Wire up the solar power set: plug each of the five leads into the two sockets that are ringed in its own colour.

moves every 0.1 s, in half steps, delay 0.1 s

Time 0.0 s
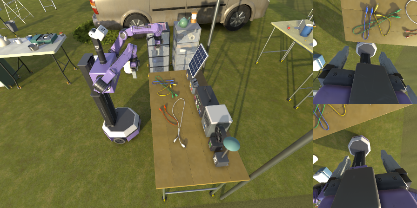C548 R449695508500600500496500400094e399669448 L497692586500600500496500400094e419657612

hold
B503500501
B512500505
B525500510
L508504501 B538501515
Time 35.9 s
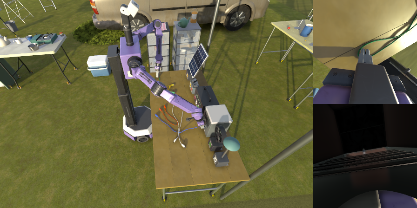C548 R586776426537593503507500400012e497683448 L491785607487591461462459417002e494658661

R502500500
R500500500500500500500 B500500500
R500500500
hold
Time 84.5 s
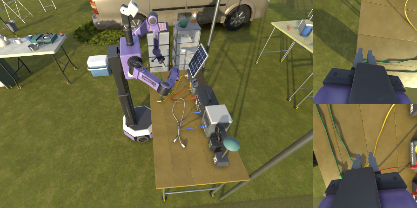C548 R530765555495593537599500513024e506693459 L513764627538593501502500400016e487629621

R424498415500414500500e455486453
R424500415498414502500e457490457
R426498413498414502500
R428500411498414502500
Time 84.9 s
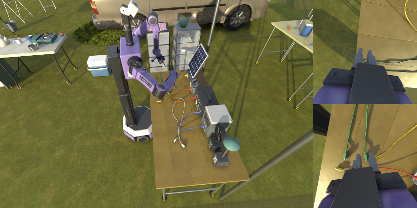C548 R517765540478593530580499560024e498691450 L513764627538593501502500400016e487629621

R428502411500414502500
R430506411500414502500
R432510411500416502500
R441518422498426502500
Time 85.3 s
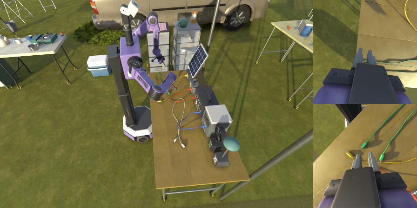C548 R504765523465593514535499594024e489688443 L513764627538593501502500400016e487629621

R452524437498438502500
R467524456498454500500
R480520471500468500500
hold
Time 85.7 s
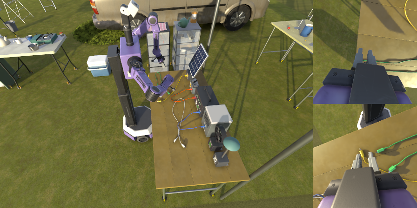C548 R497769514463593502505500600024e486688441 L513764627538593501502500400016e487629621

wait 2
R500500500
hold
R500504498500498500500
R500520496500492500500
R501540492500486500500e509518509
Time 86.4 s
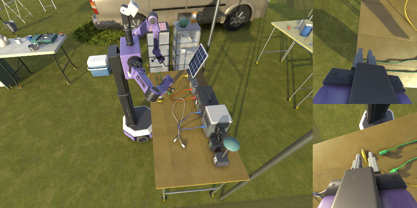C548 R496770513463593501502500600024e486688441 L513764627538593501502500400016e487629621

R503554490500482500500e513526513
R503556490500482500500e511528513
R502552494500486500500
R500544498
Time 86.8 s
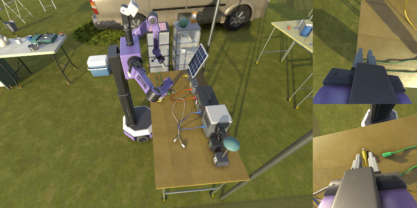C548 R497778511462593497492500600024e488692443 L513764627538593501502500400016e487629621

R500532500
R500522500
hold
R500504500500500500476
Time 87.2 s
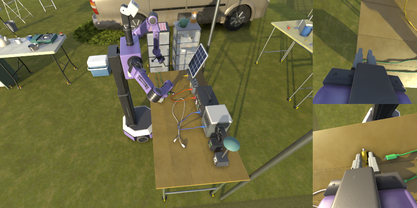C548 R497785511462593496489500599024e489695445 L513764627538593501502500400016e488629621

hold
hold
hold
R500496502500502498500
R505474508500514498500
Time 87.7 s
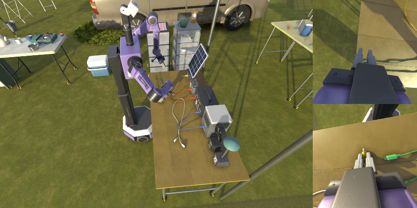C548 R497785511462592496489500599012e489695445 L513764627538593501502500400016e488629621

R511450515500528500500
R522432528500550500500
R529428538500568502500
R535430546500580502500
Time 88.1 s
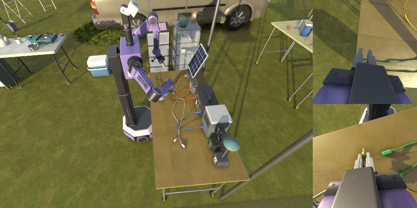C548 R499777514463593503509500600012e488690443 L513764627538593501502500400016e488629621

R539430549500586502500
R543432549500586500500e485484489
R545434549500586500500
R551440552502586500500
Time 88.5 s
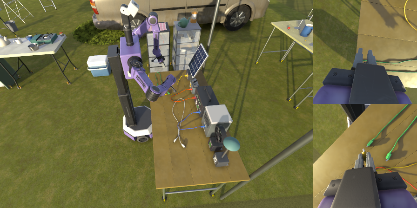C548 R506764523469593521556500583012e486687441 L513764627538593501502500400016e487629621

R559448552502586500500
R567462553502586500500
R575476553500586500500
R579492549500586500500
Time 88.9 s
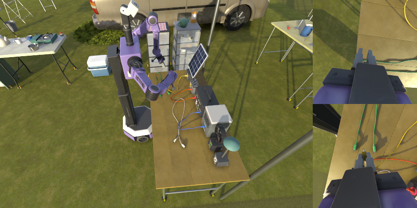C548 R516756532483593534590500544012e488685442 L513764627538593501502500400016e487629621

R581504548500586500500e536512525
R583518542500586498500e538518529
R582526540500586498500e540524533
R582532536500586498500
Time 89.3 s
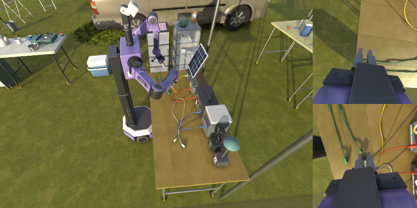C548 R529756539499593537600501500012e493687445 L513764627538593501502500400016e487629621

R582534536500586498500
R582536534500586498500
R580536531500586498500
R578536531500586498500e550528564
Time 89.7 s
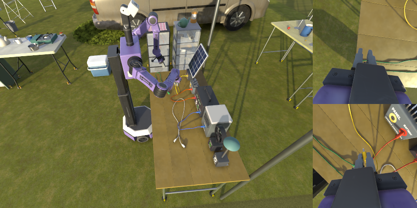C548 R543762545518593532587500450012e501690453 L513764627538593501502500400016e487629621

R578536529500586498500e547532569
R576536529500586498500e547534577
R574538527500584498500e544530583
R566536525500578500500e538528583
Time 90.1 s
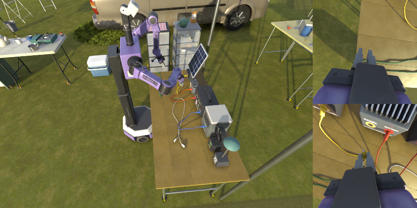C548 R557768551532593519551501414012e510695465 L513764627538593501502500400016e488629621

R559534520500568500500
R545528517498546500500
R533524512498524498500
R520514507
